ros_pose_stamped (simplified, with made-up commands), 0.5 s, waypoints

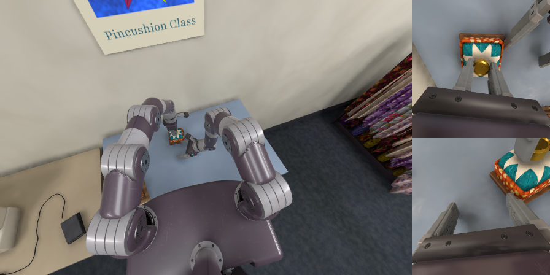R 462 39 20, 31 74 -60, 92 -39 0, 93. L 567 56 76, 1 -1 -100, -99 16 -1, 30. Base. Camera 10 -15 882, 50 -11 -86, -22 -98 0
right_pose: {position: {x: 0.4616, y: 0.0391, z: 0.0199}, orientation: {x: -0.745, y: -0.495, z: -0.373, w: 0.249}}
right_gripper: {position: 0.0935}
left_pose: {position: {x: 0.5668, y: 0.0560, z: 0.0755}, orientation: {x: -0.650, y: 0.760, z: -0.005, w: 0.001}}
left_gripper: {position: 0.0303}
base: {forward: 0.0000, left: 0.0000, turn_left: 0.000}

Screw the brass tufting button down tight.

right_pose: {position: {x: 0.4616, y: 0.0390, z: 0.0199}, orientation: {x: -0.745, y: -0.495, z: -0.373, w: 0.249}}
left_pose: {position: {x: 0.5662, y: 0.0563, z: 0.0742}, orientation: {x: -0.168, y: 0.986, z: -0.005, w: 0.004}}
left_gripper: {position: 0.0000}
base: {forward: 0.0000, left: -0.0001, turn_left: 0.000}
